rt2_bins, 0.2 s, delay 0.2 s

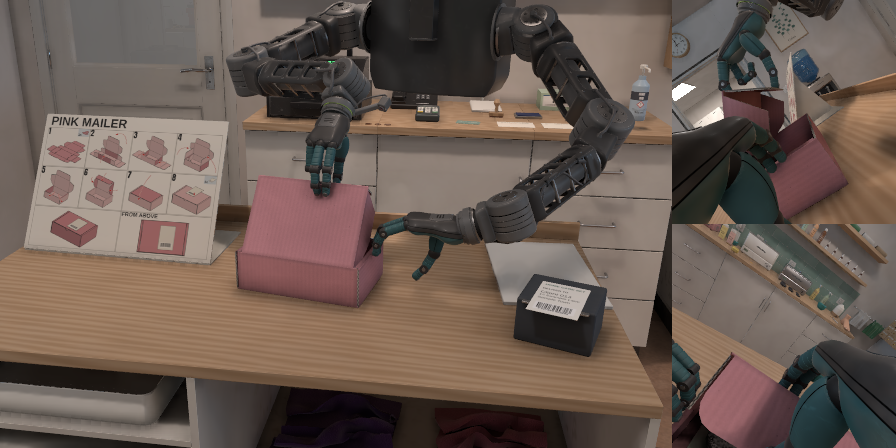R 617 26 185, 19 3 -98, 97 15 19, 61, tips 15 8 124, 24 85 125, 7 85 125, -10 40 66. L 601 165 60, 11 -52 -85, -19 83 -53, 72, tips 15 -5 125, 22 -94 124, 4 -89 125, -13 -90 121. Base. Camera 1666 606 547, -83 -45 -34, -47 88 0

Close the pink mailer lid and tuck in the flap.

0 127 128 117 128 125 128 95 128 128 128 128 128 128 128 128 128 128 128 128 128 128 128 128 128 128 102 128 128 128 128 128 128 128 128 128 128 128 128 128 128 128
